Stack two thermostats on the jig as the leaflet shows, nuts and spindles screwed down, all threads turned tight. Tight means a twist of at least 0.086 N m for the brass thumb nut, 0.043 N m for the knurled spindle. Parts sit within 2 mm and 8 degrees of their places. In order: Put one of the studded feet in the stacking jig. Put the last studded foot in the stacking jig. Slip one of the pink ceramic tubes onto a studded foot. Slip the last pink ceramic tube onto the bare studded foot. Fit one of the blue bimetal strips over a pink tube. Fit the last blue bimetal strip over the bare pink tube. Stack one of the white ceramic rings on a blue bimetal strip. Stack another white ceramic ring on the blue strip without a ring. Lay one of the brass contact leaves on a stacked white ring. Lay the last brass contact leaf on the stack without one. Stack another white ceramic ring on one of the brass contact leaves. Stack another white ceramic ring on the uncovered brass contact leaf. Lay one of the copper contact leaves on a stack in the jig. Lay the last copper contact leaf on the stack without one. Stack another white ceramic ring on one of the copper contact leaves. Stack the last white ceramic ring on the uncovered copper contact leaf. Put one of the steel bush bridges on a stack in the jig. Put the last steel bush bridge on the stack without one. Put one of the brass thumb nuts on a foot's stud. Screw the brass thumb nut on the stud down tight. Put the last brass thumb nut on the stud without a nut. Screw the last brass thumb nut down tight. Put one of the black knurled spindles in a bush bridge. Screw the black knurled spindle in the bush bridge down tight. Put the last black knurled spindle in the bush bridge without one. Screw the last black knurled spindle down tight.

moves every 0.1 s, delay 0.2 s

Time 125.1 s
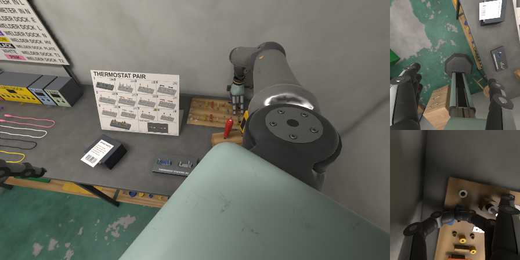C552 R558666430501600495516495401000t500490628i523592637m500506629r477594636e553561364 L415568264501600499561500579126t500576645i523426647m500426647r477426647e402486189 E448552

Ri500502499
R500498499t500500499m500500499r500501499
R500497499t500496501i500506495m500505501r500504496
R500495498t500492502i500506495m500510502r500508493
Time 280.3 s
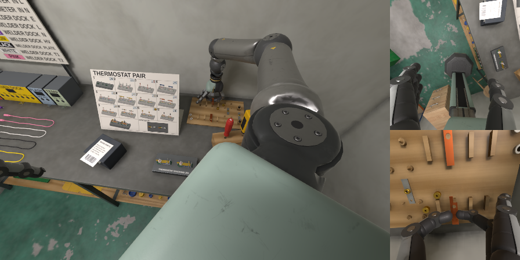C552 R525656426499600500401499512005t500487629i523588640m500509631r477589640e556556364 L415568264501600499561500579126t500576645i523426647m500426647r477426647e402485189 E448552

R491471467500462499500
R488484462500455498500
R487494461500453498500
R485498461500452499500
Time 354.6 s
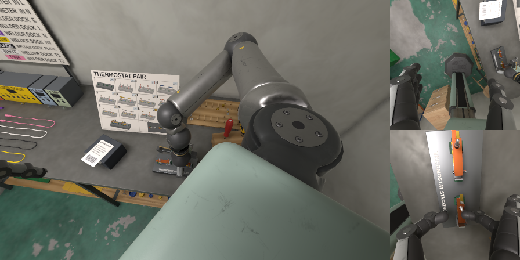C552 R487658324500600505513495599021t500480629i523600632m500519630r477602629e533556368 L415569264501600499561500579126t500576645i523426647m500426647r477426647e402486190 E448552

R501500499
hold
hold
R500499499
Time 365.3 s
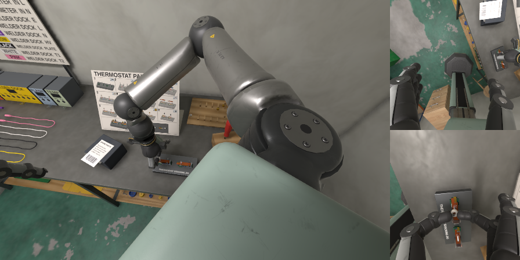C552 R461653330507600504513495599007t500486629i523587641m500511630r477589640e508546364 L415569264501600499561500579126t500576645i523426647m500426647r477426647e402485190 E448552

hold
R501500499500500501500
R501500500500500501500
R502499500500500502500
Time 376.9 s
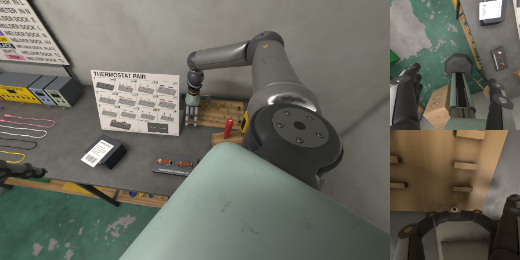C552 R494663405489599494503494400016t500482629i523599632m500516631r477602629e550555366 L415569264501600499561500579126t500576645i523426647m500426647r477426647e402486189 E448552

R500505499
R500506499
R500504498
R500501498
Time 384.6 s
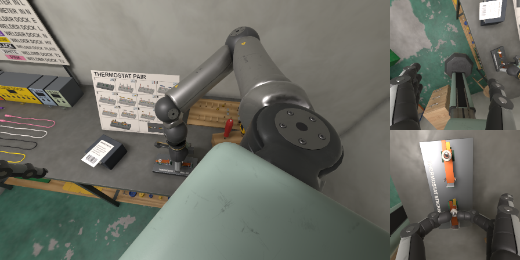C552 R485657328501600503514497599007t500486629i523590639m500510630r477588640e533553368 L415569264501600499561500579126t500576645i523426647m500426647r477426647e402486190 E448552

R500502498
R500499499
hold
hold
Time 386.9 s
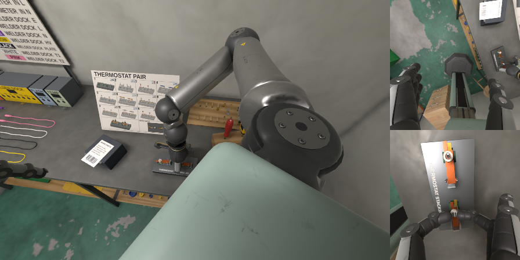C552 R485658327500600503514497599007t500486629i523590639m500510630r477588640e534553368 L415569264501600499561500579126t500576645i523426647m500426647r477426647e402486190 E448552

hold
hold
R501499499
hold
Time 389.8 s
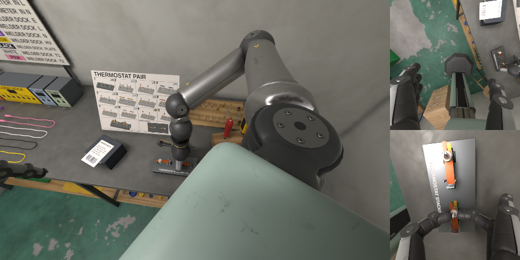C552 R485659328494600495514506599007t500486628i523590639m500511630r477588640e544555367 L415569264501600499561500579126t500576645i523426647m500426647r477426647e402486190 E448552

R500499499
R500499499
hold
hold
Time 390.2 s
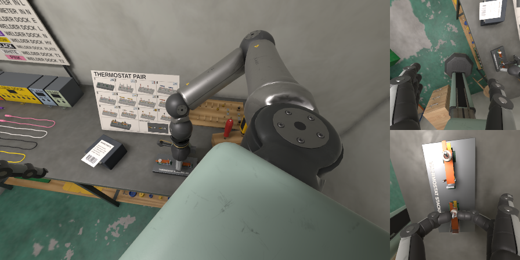C552 R485659328494600495514506599007t500486628i523590639m500511630r477588640e544555367 L415569264501600499561500579126t500576645i523426647m500426647r477426647e402486190 E448552

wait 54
Rt500502500m500496498
hold
hold
hold
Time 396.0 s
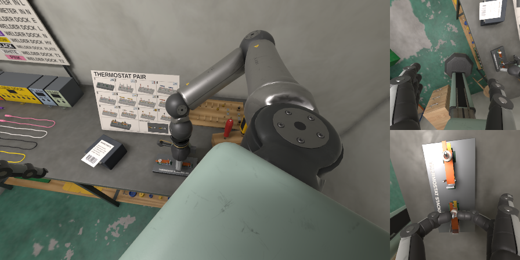C552 R485659328494600495514506599007t500486628i523590639m500511630r477588640e544555367 L415569264501600499561500579126t500576645i523426647m500426647r477426647e402486190 E448552

hold
hold
hold
hold
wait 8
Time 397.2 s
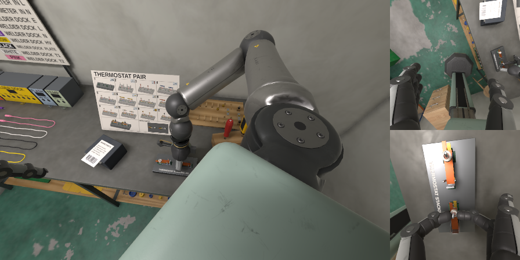C552 R485659328494600495514506599007t500486629i523590639m500510630r477588640e544555367 L415569264501600499561500579126t500576645i523426647m500426647r477426647e402486190 E448552

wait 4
Ri500502499m500498499
Rt500501500i500501500m500499500
Rt500499500m500501500
hold
Rt500498500m500502500
Rt500498500m500502500
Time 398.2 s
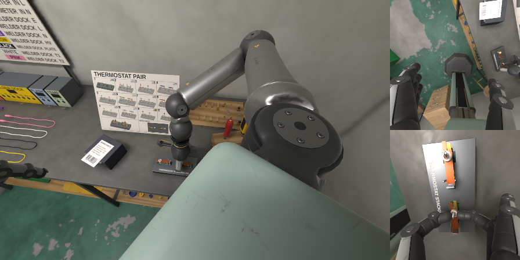C552 R485659328494600495514506599008t500485629i523590639m500511630r477588640e544555367 L415569264501600499561500579126t500576645i523426647m500426647r477426647e402486190 E448552

Rt500496500m500503500
Rt500497500i500504497m500503500r500503498
Rt500499500i500506495m500503500r500509494
Ri500508494r500511492
Rr500509493
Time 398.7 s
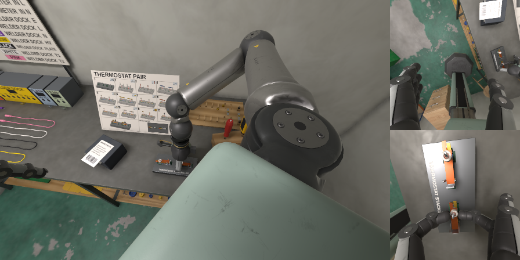C552 R485659328494600495514506599014t500482629i523590639m500514630r477588640e544555367 L415569264501600499561500579126t500576645i523426647m500426647r477426647e402486190 E448552

Ri500505496
R500498499i500504496r500504496
R500494499i500505495
R501487500i500506495r500504496
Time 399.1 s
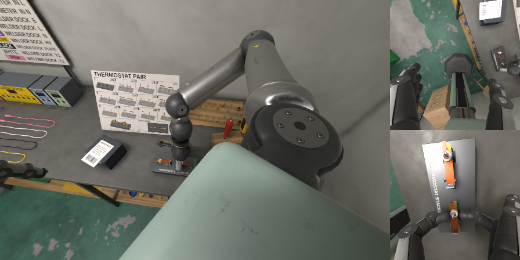C552 R485659328494600495514506599016t500482629i523597634m500516630r477598633e544555367 L415569264501600499561500579126t500576645i523426647m500426647r477426647e402486190 E448552

R502478501500501500500r500504496
R505477512500506500500r500504496
R513485531501514499500
R521494548501521498500
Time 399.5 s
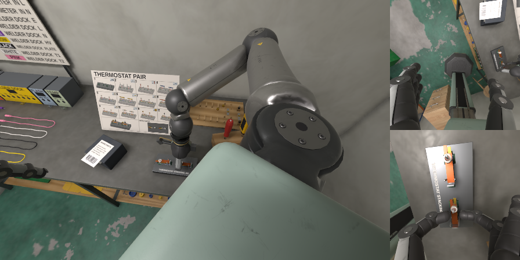C552 R485654328494600495514506599016t500482629i523603629m500516630r477597634e546553367 L415569264501600499561500579126t500576645i523426647m500426647r477426647e402486190 E448552

R526498556501526498500
R530499559501528499500r500504497
R533499560502528498500
R535499557502528498500
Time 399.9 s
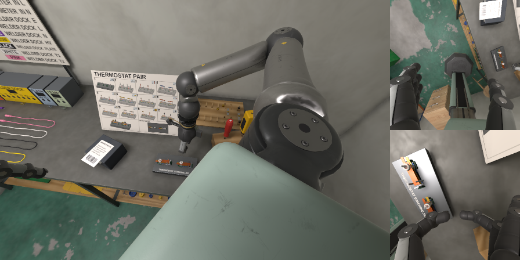C552 R492650347495600497542504591016t500482629i523603629m500516630r477597634e562552362 L415569264501600499561500579126t500576645i523426647m500426647r477426647e402486190 E448552

R537498555501528498500r500504496
R540499553501528498500
R542499551501528498500r500504497
R544498549501527498500r500502498
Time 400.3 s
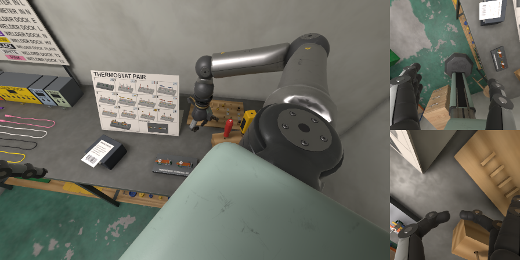C552 R508650373497600500576502565016t500482629i523603629m500516630r477600632e576553356 L415569264501600499561500579126t500576645i523426647m500426647r477426647e402486190 E448552

R547498549501528497500r500503497
R548500545500528497500
R547502541500526498500
R543508534500523498500
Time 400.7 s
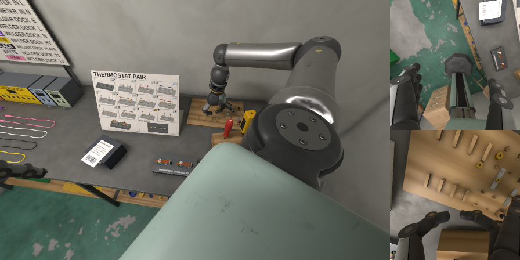C552 R527650396501600501596499527016t500482629i523603629m500516630r477601630e580553353 L415569264501600499561500579126t500576645i523426647m500426647r477426647e401486189 E448552

R535517526501518499500
R523523516501512499500
R511523508501506499500
R504517502
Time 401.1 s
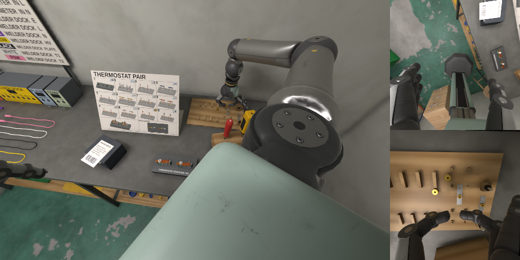C552 R545654411503600499600497493016t500482629i523603629m500516630r477603629e578554354 L415569264501600499561500579126t500576645i523426647m500426647r477426647e401486189 E448552

R501508499
R500502498
hold
R500499499500500500500
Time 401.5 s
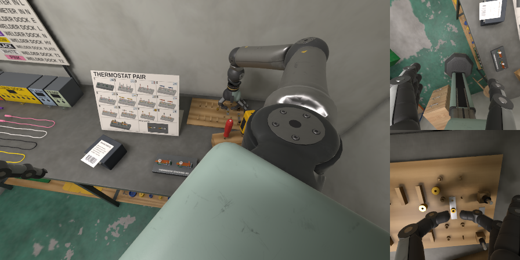C552 R549662413504600499599496488016t500482629i523603629m500516630r477603629e575555356 L415569264501600499561500579126t500576645i523426647m500426647r477426647e402486189 E448552

R500499499
hold
hold
hold
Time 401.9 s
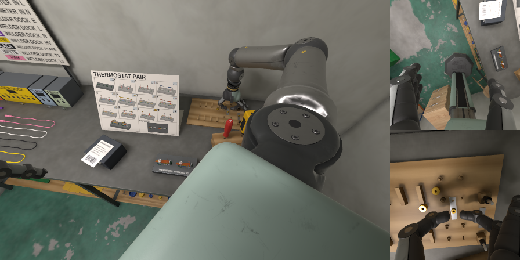C552 R548662414504600500599496488016t500482629i523603629m500516630r477603629e575555356 L415569264501600499561500579126t500576645i523426647m500426647r477426647e401486189 E448552

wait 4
R499501498
R499502498
R499502498
R500501498
R500501498
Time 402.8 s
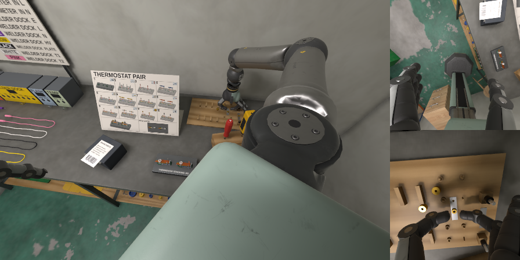C552 R548663413504600500599496488016t500482629i523603629m500516630r477603629e575555356 L415569264501600499561500579126t500576645i523426647m500426647r477426647e401486189 E448552

R500502499
R500503499
R500503499
R500502499
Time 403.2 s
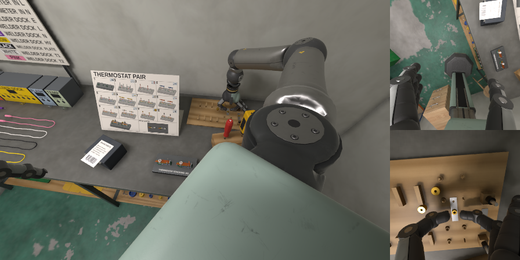C552 R548664413504600500599496488016t500482629i523603629m500516630r477603629e574555356 L415569264501600499561500579126t500576645i523426647m500426647r477426647e401486189 E448552

R500502499
R501501499
R501501499
R500501498
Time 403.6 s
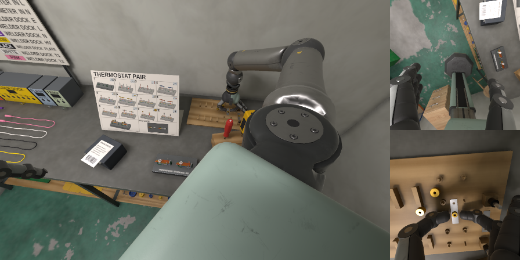C552 R548666413504600499599496488016t500482629i523603629m500516630r477603629e574556357 L415569264501600499561500579126t500576645i523426647m500426647r477426647e401486189 E448552

hold
R500500498
R501501499
R500499499
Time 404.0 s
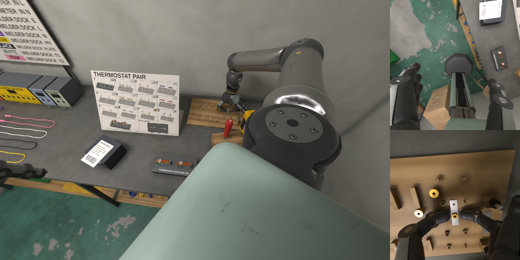C552 R548667413504600500599496488016t500482629i523603629m500516630r477603629e573556357 L415569264501600499561500579126t500576645i523426647m500426647r477426647e401486189 E448552

R501498499
hold
hold
hold
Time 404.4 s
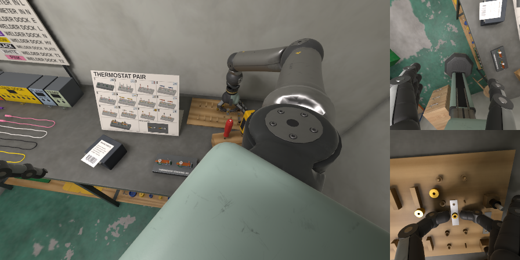C552 R548667413504600500599496488016t500482629i523603629m500516630r477603629e573556357 L415569264501600499561500579126t500576645i523426647m500426647r477426647e402486189 E448552

hold
Rt500501500m500499500
Rt500504500m500496500
R500500498t500505500
Rm500496500
Rt500504500m500495500
Rt500503500
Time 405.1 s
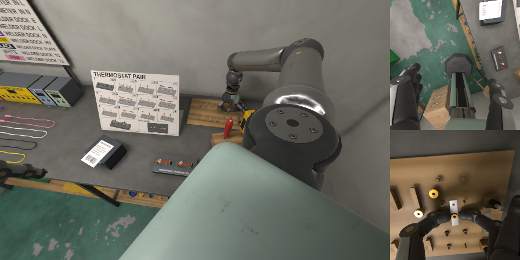C552 R548667413504600500599496488010t500485629i523603629m500513630r477603629e573556357 L415569264501600499561500579126t500576645i523426647m500426647r477426647e401486189 E448552

Rt500500499m500498499r500499501
Rt500501498i500497502m500495496r500496504
Rt500502498i500493506m500494496r500494505
Rt500504498m500494496r500494505
Ri500494505m500494497r500494505
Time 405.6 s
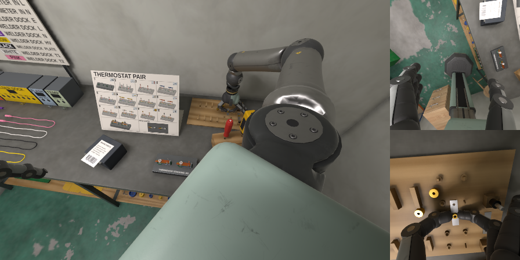C552 R548667413504600500599496488007t500486629i523602630m500511631r477602630e573556357 L415569264501600499561500579126t500576645i523426647m500426647r477426647e401486189 E448552

Ri500494505r500494505
Ri500493505r500493505
R500499499
hold
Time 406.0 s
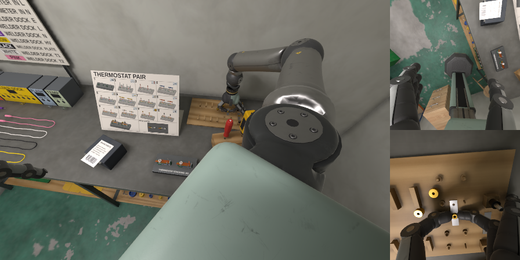C552 R548667413504600500599496488007t500486628i523595635m500511630r477595635e573556357 L415569264501600499561500579126t500576645i523426647m500426647r477426647e401486189 E448552

Ri500494504r500494504
hold
R498497499
R498493499i500494504r500493504
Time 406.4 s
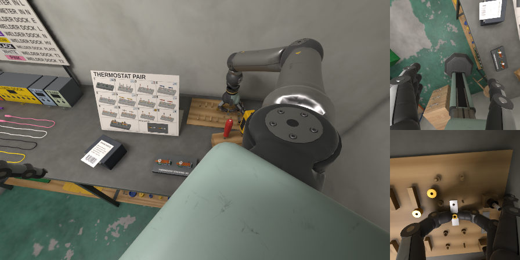C552 R548667413505600499599495488007t500486629i523593637m500511631r477593637e573556357 L415569264501600499561500579126t500576645i523426647m500426647r477426647e401486189 E448552

R499483500
R500473499i500496502r500495503
R495464493500498501500r500494503
R489461486500494501500i500498501
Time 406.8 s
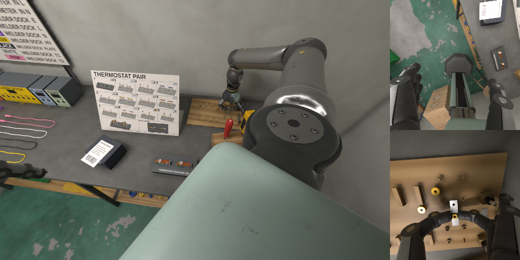C552 R548662413504600500599496487007t500486629i523587641m500511631r477586641e575555356 L415569264501600499561500579126t500576645i523426647m500426647r477426647e402486189 E448552

R475471473500486500500i500496502
R462488460500479500500r500497501
R455498453500476500500
R453499452500475500500i500497501r500497501
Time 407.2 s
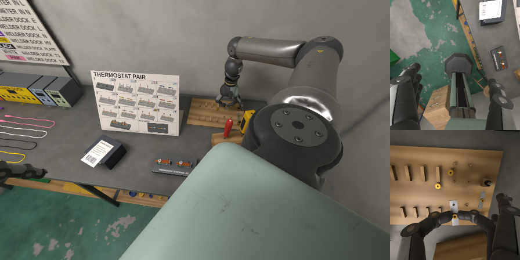C552 R540649405503600501600497503007t500486629i523583643m500511631r477581644e581553352 L415569264501600499561500579126t500576645i523426647m500426647r477426647e401486189 E448552

R453499451500474501500
R454499452500474501500i500497501
R453499450500474501500
R455500451499475501500
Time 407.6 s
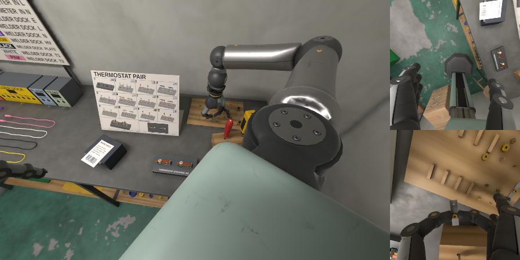C552 R520649385502600502592497540007t500486629i523579644m500511631r477578645e581553353 L415569264501600499561500579126t500576645i523426647m500426647r477426647e402486189 E448552

R454499452499475501500e467501518
R454499452500475500500e460499520
R453499451500474500500
R453499450499474500500
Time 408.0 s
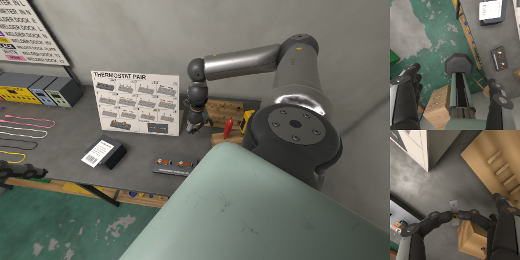C552 R500650364500600503570498572007t500486629i523578645m500511631r477578645e570554359 L415569264501600499561500579126t500576645i523426647m500426647r477426647e401486190 E448552

R456499453499476501500e444497514
R456499454500476501500e438488510 Le500500501
R462498459500478501500e439488505
R469499466499483500500e450493501
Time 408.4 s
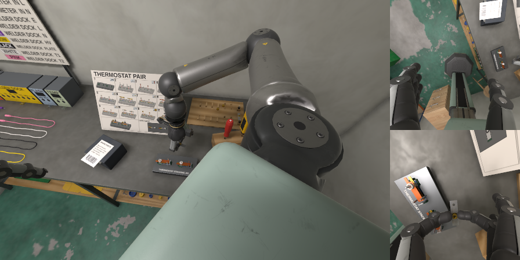C552 R480649343499600502538498593007t500486629i523578645m500511631r477578645e547554366 L415569264501600499561500579126t500576645i523426647m500426647r477426647e402486189 E448552

R478505476499488500500
R487511485500493501500
R495510493500497501500
R499504498
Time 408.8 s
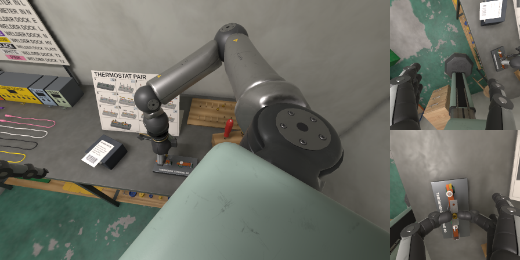C552 R468651331499600502515499599007t500486629i523578645m500511631r477578645e525551368 L415569264501600499561500579126t500576645i523426647m500426647r477426647e402486190 E448552

R500501499
hold
hold
hold
hold
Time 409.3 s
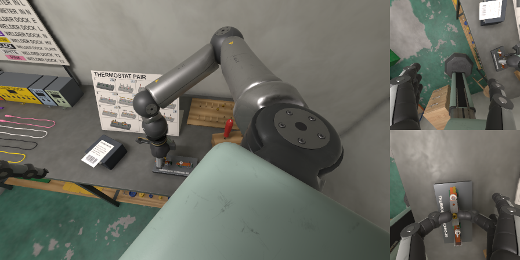C552 R467654330498600501513499599007t500486629i523578645m500511631r477578645e522553367 L415569264501600499561500579126t500576645i523426647m500426647r477426647e402486190 E448552

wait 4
R500500499500499500500
R499501499
R498501499500499499500
R498501500500499499500
